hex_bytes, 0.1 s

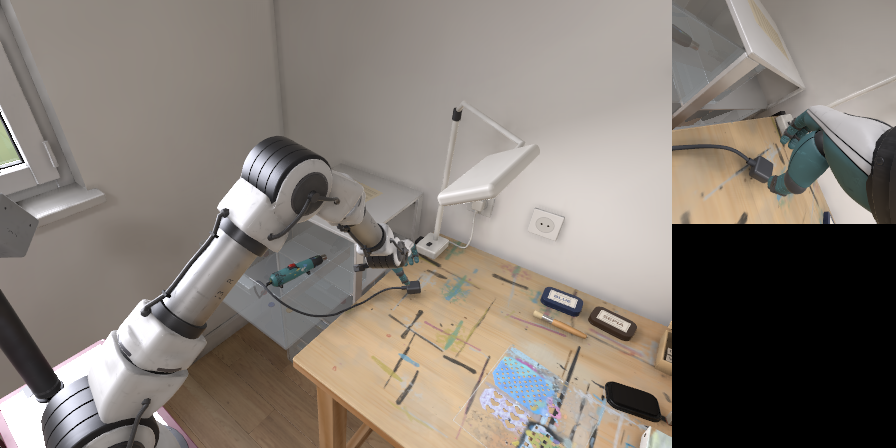R 193 708 820, 42 90 10, 14 -17 97, 53, tips 15 13 124, 21 81 126, 4 81 125, -13 82 122. Camera 902, 0 56 83, 100 0 0

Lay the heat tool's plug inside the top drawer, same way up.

80280E8818298267C3702800800800800800800800800800800800800
